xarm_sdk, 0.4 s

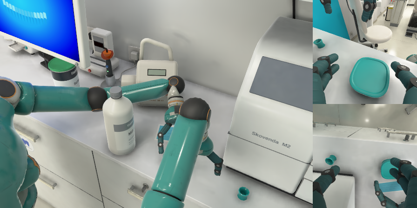R 625 -55 128, 15 9 -98, -79 61 -7, 100, tips 0 -59 145, 12 58 146, -12 58 146. L 613 75 66, -17 -85 -50, -96 27 -12, 104, tips 0 61 146, 12 -60 147, -12 -60 147. Camera 381 -546 801, 18 75 -63, 97 -24 0
right.set_servo_cartesian([625.1, -55.3, 128.0, -176.0, 9.2, -127.0])
right.set_gripper_position(672)
right.move_thumb(0.0, -59.1, 145.3)
right.move_index(11.5, 57.7, 146.5)
right.move_middle(-11.5, 57.7, 146.4)
left.set_servo_cartesian([612.7, 74.9, 65.8, -166.9, -58.9, -116.7])
left.set_gripper_position(702)
left.move_thumb(0.0, 61.2, 145.7)
left.move_index(11.5, -60.0, 146.6)
left.move_middle(-11.5, -60.0, 147.0)

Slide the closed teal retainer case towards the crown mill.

right.set_servo_cartesian([625.3, -55.4, 127.9, -176.0, 9.1, -127.0])
right.set_gripper_position(676)
right.move_thumb(0.0, -59.0, 145.6)
right.move_index(11.5, 58.4, 147.1)
right.move_middle(-11.5, 58.3, 147.0)
left.set_servo_cartesian([600.9, 77.1, 61.9, -167.3, -59.0, -120.2])
left.set_gripper_position(703)
left.move_thumb(0.0, 61.4, 145.6)
left.move_index(11.5, -59.6, 146.4)
left.move_middle(-11.5, -59.7, 147.0)
